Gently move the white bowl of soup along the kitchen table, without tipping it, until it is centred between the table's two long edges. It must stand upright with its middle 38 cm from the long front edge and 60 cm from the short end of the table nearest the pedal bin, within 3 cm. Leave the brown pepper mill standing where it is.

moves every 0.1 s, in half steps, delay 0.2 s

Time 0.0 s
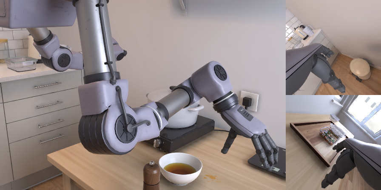C517 R572595416503600501584498446096t515488623i526605624m505606625r484606622l460602603e488559375 L459595615500600500527500404096t515512623i526395624m505394625r484394622l460398603e422551522

hold
B499504502
B496514506
B492527511
B488540515
B485550519
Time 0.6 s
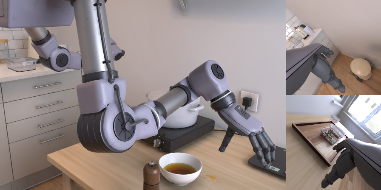C517 R569594419503600501585498447096t515488623i526605624m505606625r484606622l460602603e487559377 L454595617500600500529500404096t515512623i526395624m505394625r484394622l460398603e419551523

B484556522
B483559524
B483557523
B484552521
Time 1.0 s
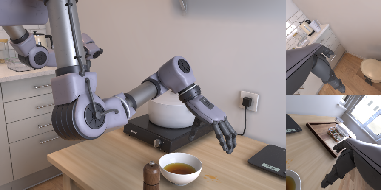C517 R549594438503600501588498452096t515488623i526605624m505606625r484606622l460602603e471559390 L423595629500600500534500406096t515512623i526395624m505394625r484394622l460398603e396551532

B487544517
B490535514
B494521509
hold
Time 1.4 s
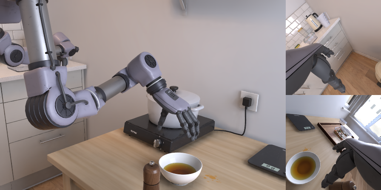C517 R528595456503600501590498457096t515488623i526605624m505606625r484606622l460602603e453559404 L391595639500600500540500408096t515512623i526395624m505394625r484394622l460398603e368551541

hold
hold
hold
hold
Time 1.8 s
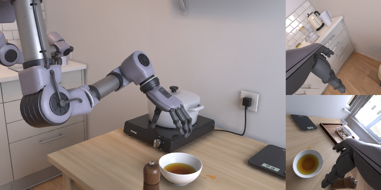C517 R526594458503600501591498458096t515488623i526605624m505606625r484606622l460602603e448559407 L386595640501600500541500409096t515512623i526395624m505394625r484394622l460398603e362551543

hold
hold
R500506500 L500506500
R500520500e500518500 L500520500e500518500
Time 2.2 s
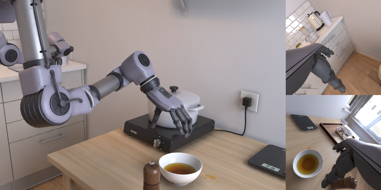C517 R526594458503600501591498458096t515488623i526605624m505606625r484606622l460602603e449559406 L386595640500600500541500409096t515512623i526395624m505394625r484394622l460398603e362551543

R500536500e500536500 L500536500e500536500
R498546499e499544502 L498546499e500544500
R500548500e497542500 L500548500e500542500
R500546500e499542502 L500546500e500542500
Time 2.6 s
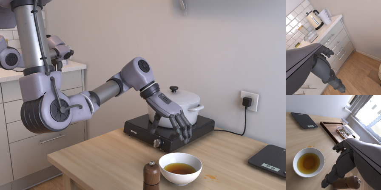C517 R525600459503600501591498458096t515488623i526605624m505606625r484606622l460602603e448563407 L386600640500600500541500409096t515512623i526395624m505394625r484394622l460398603e362555543

R500536500e501540498 L500536500e500542500
R500522500e504536498 L500522500e500536500
hold
hold
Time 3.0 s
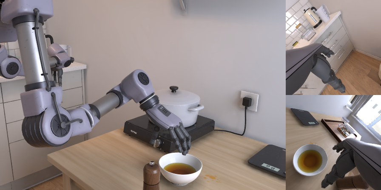C517 R525609458503600501591498458096t515488623i526605624m505606625r484606622l460602603e448572407 L386609640500600500541500409096t515512623i526395624m505394625r484394622l460398603e362564543

hold
hold
hold
R496504502503506497500t500503501i500497501m500497500r500497500l500498501
R492506503505512494500t500505501i500498501m500499500r500496500l501497501
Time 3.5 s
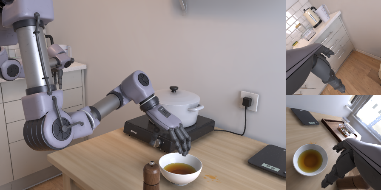C517 R525610459503600501591498458096t515488623i526605624m505606625r484606622l460602603e449575407 L386610640500600501541500409096t515512623i526395624m505394625r484394622l460398603e362566543

R485510505508520491500t500519504i499491503m500495501
R481510507510526488500t500501500i500498500m500498500l500501500
R477508509515530486500m500498500l500501500
R475508507515530486500
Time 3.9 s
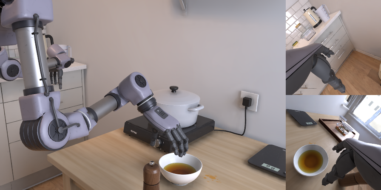C517 R524611459507600504587496450092t515495625i525601626m505604626r484602622l461599604e445576409 L386610640500600501541500409096t515512623i526395624m505394625r484394622l460398603e362566543

R475508507513530485500l500499501
R474510509513532485500
R475512510513530485500
R478514510513530485500
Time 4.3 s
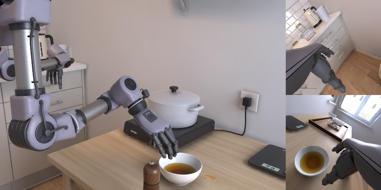C517 R519612461520597511573493432093t515492624i525597627m505602626r484602622l461600604e435578415 L386610640500600501541500409096t515512623i526395624m505394625r484394622l460398603e362566543

R479516509513532485500
R479518509515532486500
R482520508515530486500
R485522505514532483500
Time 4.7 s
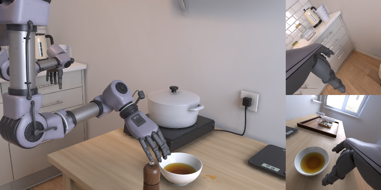C517 R515615464534593514553493416093t515492624i525597627m505602626r484602622l461598605e427579421 L386610640500600501541500409096t515512623i526395624m505394625r484394622l460398603e362566543

R488524505513532485500
R488524505513530485500
R490522505512528486500
R490520502512524489500
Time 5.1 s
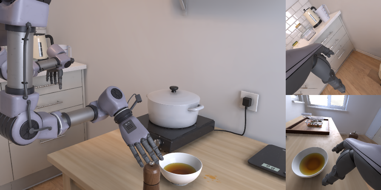C517 R512619465548587514532498405093t515492624i525597627m505602626r484602622l461598605e422579426 L386610640500600501541500409096t515512623i526395624m505394625r484394622l460398603e362566543

R493516502509520492500
R496512502505514494500
hold
R500502500501502498500
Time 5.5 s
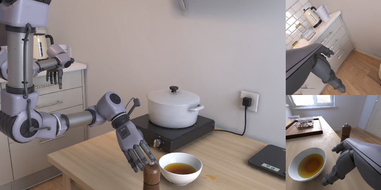C517 R510623466558581511514504401093t515492624i525597627m505602626r484602622l461598605e421579430 L386610640500600501541500409096t515512623i526395624m505394625r484394622l460398603e362566543

hold
hold
R504510501
R510520501500498500500
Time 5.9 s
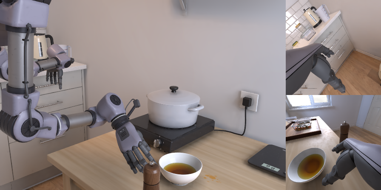C517 R510624466560580510510505401093t515492624i525597627m505602626r484602622l461598605e421579431 L386610640500600500541500409096t515512623i526395624m505394625r484394622l460398603e362566543

R518530500500496500500
R526534501
R531530503500498500500
R533522505500496500500
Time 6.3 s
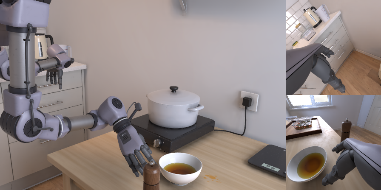C517 R512628466559580511512505401093t515492624i525597627m505602626r484602622l461598605e424580431 L386610640500600501541500409096t515512623i526395624m505394625r484394622l460398603e362566543

R530512505
R526504504
R527502502
R531500503500498500500i500504498
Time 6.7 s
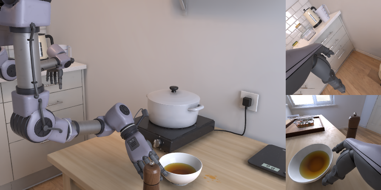C517 R519633467559580512514505401093t515492624i525597627m505602626r484602622l461598605e430580431 L386610640500600501541500409096t515512623i526395624m505394625r484394622l460398603e362566543

R542500507501496498500i500504498
R550500506501494496500 L502500501
R557500504501492496500i500504498
R560502504501492496500i500504498
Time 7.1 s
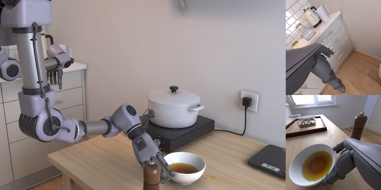C517 R526634467559580513515505401095t514491624i525600626m505602626r484602622l461598605e436580432 L386610640500600501541500409096t515512623i526395624m505394625r484394622l460398603e362566543

R561502506501492496500i500504498
R561500506501494496500t502502501i501505497
R563500504501494496500i501506497
R561500503501494496500t502503501i501507496
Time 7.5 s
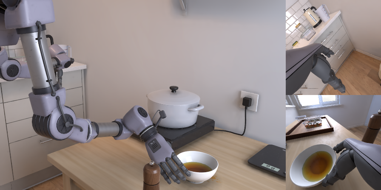C517 R538634468561577517521505402096t514490623i525601626m505602626r484602622l461598605e445579433 L386610640500600501541500409096t515512623i526395624m505394625r484394622l460398603e362566543

R558502503501494496500i501508496
R557502504503494497500t502503501i500503498
R551500502503494497500i500497502
R543500503500494497500i499494503
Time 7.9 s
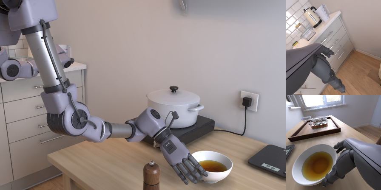C517 R551634469563575521525505403096t514491624i526607623m505602626r484602622l461598605e454578435 L386610640500600501541500409096t515512623i526395624m505394625r484394622l460398603e362566543

R536500502500496497500i499492503
R529500504501498498500t502504501i499492503
R521500503501498498500i499492503
R516500500
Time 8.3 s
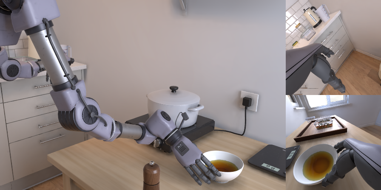C517 R561635470563574524529505405096t515490624i526606624m505602626r484602622l461598605e461576437 L386610640500600501541500409096t515512623i526395624m505394625r484394622l460398603e362566543

Rt502505501i499493502
hold
Rt502506501
R502500501i500499500
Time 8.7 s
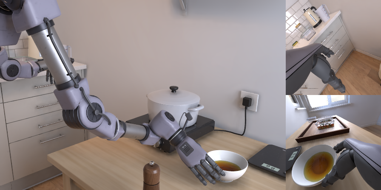C517 R564634470564573524530505405096t515490624i525601626m505602626r484602622l461598605e463575438 L386610640500600500541500409096t515512623i526395624m505394625r484394622l460398603e362566543

Rt502504501
Ri500500499
Ri500501499
Ri500503498
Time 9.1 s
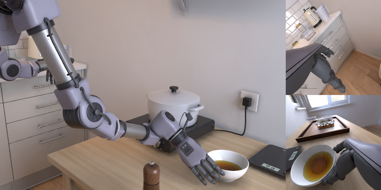C517 R564635470564573524530506405093t516492624i525598627m505602626r484602622l461598605e463575438 L386610640500600500541500409096t515512623i526395624m505394625r484394622l460398603e362566543

Ri501505497
Rt501504501i501507497
Ri501507496
Ri500502500
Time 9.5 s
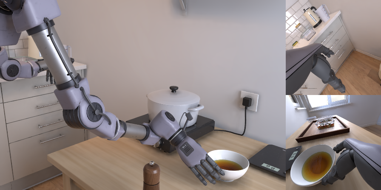C517 R564635470564573525530506405093t516493624i525599626m505602626r484602622l461598605e463575438 L386610640500600501541500409096t515512623i526395624m505394625r484394622l460398603e362566543

Rt501503501i500497502m500499500r500499500l500501500
R487498494t501500500i500499502m500502500r500502500l499503499
R469496489t501498499i500502500m500504500r500504500l499504498
R449486482t500497499
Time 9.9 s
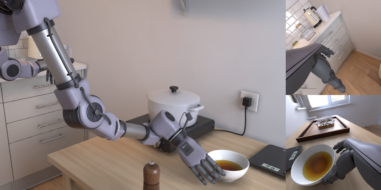C517 R564635470564573525531506405094t515494624i526604625m505602626r484602622l461598605e463575438 L386610640500600501541500409096t515512623i526395624m505394625r484394622l460398603e362566543

R435474478t499495499r500502500
R432456478t499495499
R436438479
R445426481
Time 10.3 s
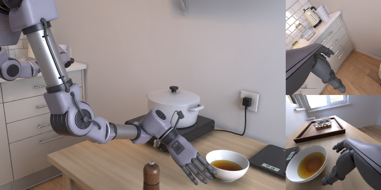C517 R554631467564573525530506405096t516491624i526606624m505606626r484606622l460602603e455577430 L386610640500600500541500409096t515512623i526395624m505394625r484394622l460398603e362566543

R452420485
R461420487
R469430489
R477442493
